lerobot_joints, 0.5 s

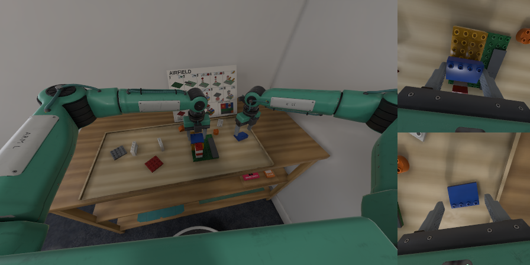R joints 97 49 -110 97 -87 74 -154, 610 -289 57, 0 1 -100, 36 -93 -1, 78. L joints 93 12 -100 91 93 -81 82, 563 -37 83, -1 1 -100, 8 -100 -1, 63. Torso joints 538. Base. Camera 136 -9 569, 68 -6 -73, -9 -100 0
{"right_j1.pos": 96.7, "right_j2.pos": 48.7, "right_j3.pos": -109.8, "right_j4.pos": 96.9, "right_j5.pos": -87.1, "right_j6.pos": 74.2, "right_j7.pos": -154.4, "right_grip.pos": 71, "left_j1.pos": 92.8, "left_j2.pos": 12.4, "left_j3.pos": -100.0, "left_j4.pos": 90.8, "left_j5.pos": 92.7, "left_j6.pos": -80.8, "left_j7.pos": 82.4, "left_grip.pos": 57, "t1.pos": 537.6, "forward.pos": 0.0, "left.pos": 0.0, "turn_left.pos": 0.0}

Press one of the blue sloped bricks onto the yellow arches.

{"right_j1.pos": 96.8, "right_j2.pos": 48.8, "right_j3.pos": -109.7, "right_j4.pos": 96.9, "right_j5.pos": -87.0, "right_j6.pos": 74.4, "right_j7.pos": -154.5, "right_grip.pos": 71, "left_j1.pos": 92.6, "left_j2.pos": 12.4, "left_j3.pos": -101.6, "left_j4.pos": 90.8, "left_j5.pos": 92.3, "left_j6.pos": -78.7, "left_j7.pos": 82.4, "left_grip.pos": 47, "t1.pos": 535.8, "forward.pos": -0.1, "left.pos": 0.1, "turn_left.pos": 0.0}
